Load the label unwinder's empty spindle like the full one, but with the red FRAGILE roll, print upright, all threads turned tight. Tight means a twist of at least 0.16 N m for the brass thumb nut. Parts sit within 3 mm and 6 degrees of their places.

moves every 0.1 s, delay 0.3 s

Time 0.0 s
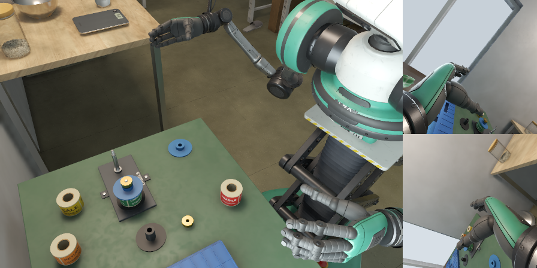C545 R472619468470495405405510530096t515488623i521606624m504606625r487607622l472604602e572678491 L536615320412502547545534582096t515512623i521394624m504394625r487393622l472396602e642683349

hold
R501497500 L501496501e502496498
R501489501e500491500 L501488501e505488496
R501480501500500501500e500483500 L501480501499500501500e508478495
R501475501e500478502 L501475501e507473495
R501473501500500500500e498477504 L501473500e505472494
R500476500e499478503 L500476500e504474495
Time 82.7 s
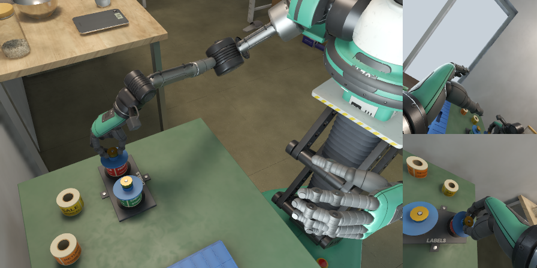C545 R433666398500600500401500487021t515528624i524563625m505565624r490540563l479539556e514634463 L536595320412502548545534582096t515512623i521394624m504394625r487393622l472396602e649658345

hold
R500500500500504500500
R500500501500510500500r500501498l500501498
R500500501500514500500
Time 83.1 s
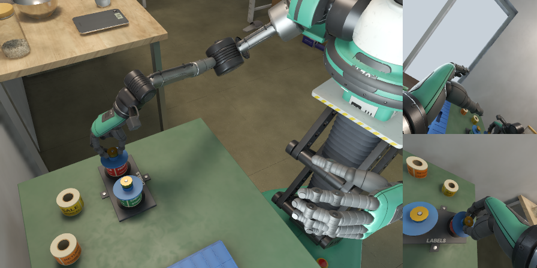C545 R433666398500600500401500487021t515528624i524563625m506565625r491540559l479539553e514634463 L536595320412502548545534582096t515512623i521394624m504394625r487393622l472396602e649658345

R500500501500516500500t504526491i498487496m500487495
R500500502501517499500t506529489i498486495m500485494r499501499l500501499
R500500502501517499500t508532487i497484494m499483492
R500500502501517500500t509533486i497484494m499482492r499502499
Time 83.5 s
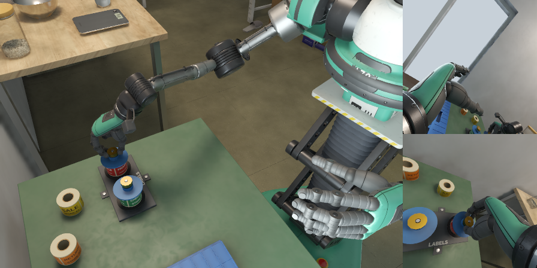C545 R433666398500600499400500503021t512528624i524563625m506565625r491541557l479540551e514634461 L536595320412502548545534582096t515512623i521394624m504394625r487393622l472396602e649658345

R500500502501517500500t510533486l500501500
R500500502500515499500t511533486
R500500502500510499500
R500499501500495500500t514533486
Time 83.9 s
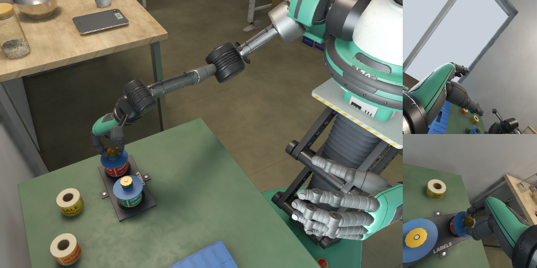C545 R433666398499600500404499527020t509529624i524562625m507566625r490542556l478541551e514634455 L536595320412502548545534582096t515512623i521394624m504394625r487393622l472396602e649658345

hold
hold
R500500501
Rt513534486
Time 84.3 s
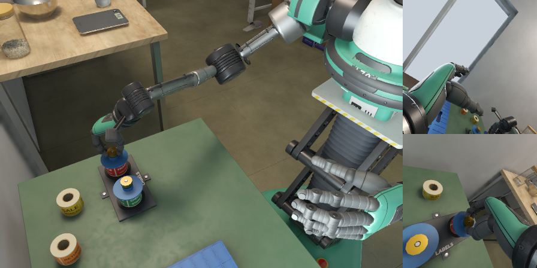C545 R433666398500600500405500530020t510528624i525561625m507566625r490542556l478542551e514633452 L536595320412502548545534582096t515512623i521394624m504394625r487393622l472396602e649658345

Rt507518495i498492497m499490496
Rt499500500i500499500m500499500
Rt500499500i500501500m500501500
Rt500499500i500502500m500502500
Rt501499500i500502500m500502500
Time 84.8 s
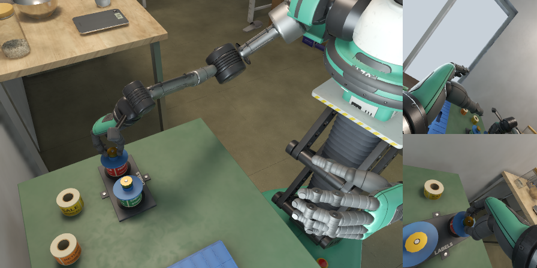C545 R433666398499600500404500530020t511528624i525562625m507566625r490542556l478542551e514634453 L536595320412502548545534582096t515512623i521394624m504394625r487393622l472396602e649658345

Rt501498500i500503500m500503500
Rt503492500i500509500m500508500r500500503l501498502
Rt504487500i499516500m500512500r500499504l500499503
Rt504485500i499518500m499515500r500497504l501498506
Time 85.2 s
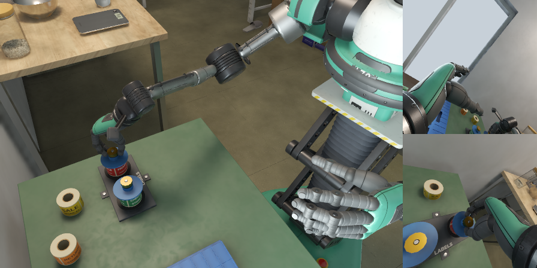C545 R433666398500600500405500530026t510525624i525565625m507568625r490542556l478542551e514633453 L536595320412502548545534582096t515512623i521394624m504394625r487393622l472396602e649658345

Rt502490500i499512500m499509500r500499505l500499504
Rt501495500i499505500
Rr500500504l500500502
Rr500500502
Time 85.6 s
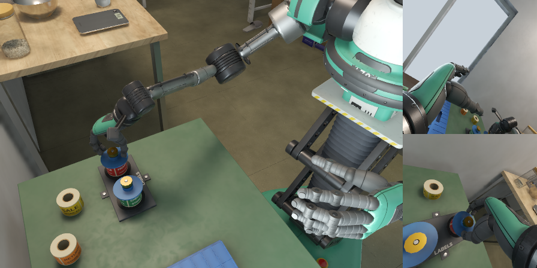C545 R433666398500600500405500530055t514512624i524582625m507582626r490540560l478540555e514634453 L536595320412502548545534582096t515512623i521394624m504394625r487393622l472396602e649658345

Rr500500502
Rr500500502l500500501
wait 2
Rl501500501
R501495500
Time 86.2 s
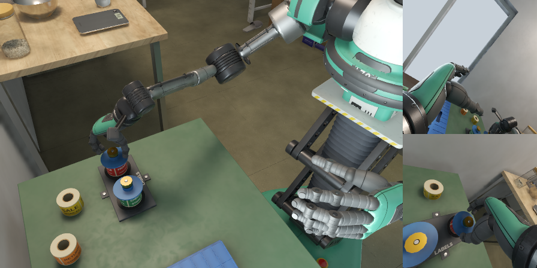C545 R433666398500600500405500530060t515509624i524584625m506584625r490540566l478540558e514633453 L536595320412502548545534582096t515512623i521394624m504394625r487393622l472396602e649658345

R501486500l501499501
R502476502
R505467504
R510461507
R518460511
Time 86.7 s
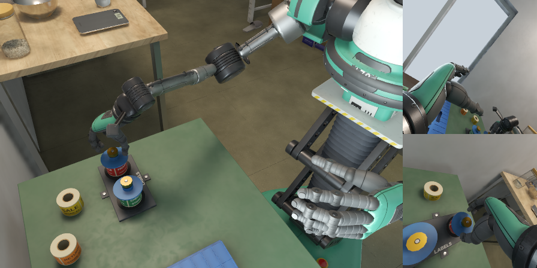C545 R433662398500600499405500530060t515509624i524584625m506584625r490540566l479539560e514633453 L536595320412502548545534582096t515512623i521394624m504394625r487393622l472396602e649658345

R523465514
R525471516501500500500
R522478514
R517485511e499499512
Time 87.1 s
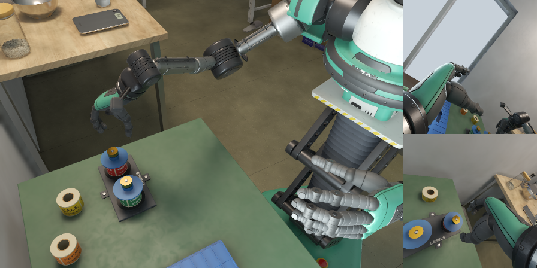C545 R439646401499600499405499530060t515509624i524584625m506584625r490540567l479539560e512631455 L536595320412502548545534582096t515512623i521394624m504394625r487393622l472396602e649658345

R510491506
R504497503
hold
hold
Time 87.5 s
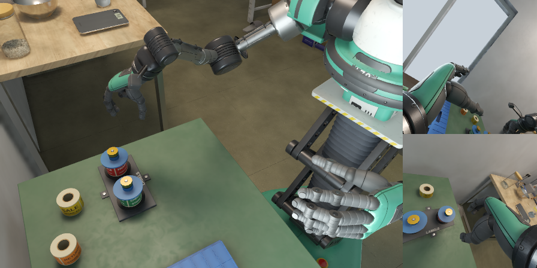C545 R448637406499600500405499530060t515509624i524584625m506584625r490540567l479539560e512632461 L536595320412502548545534582096t515512623i521394624m504394625r487393622l472396602e649658345

hold
hold
hold
hold
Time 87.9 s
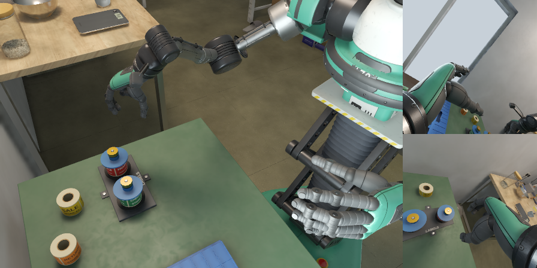C545 R448637407499600500405499530060t515509624i524584625m506584625r490540567l479539560e512631462 L536595320412502548545534582096t515512623i521394624m504394625r487393622l472396602e649658345

hold
hold
hold
hold
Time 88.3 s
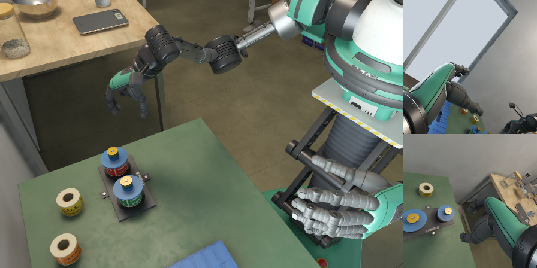C545 R448637407499600500405499530060t515509624i524584625m506584625r490540567l479539560e512631462 L536595320412502548545534582096t515512623i521394624m504394625r487393622l472396602e649658345

done
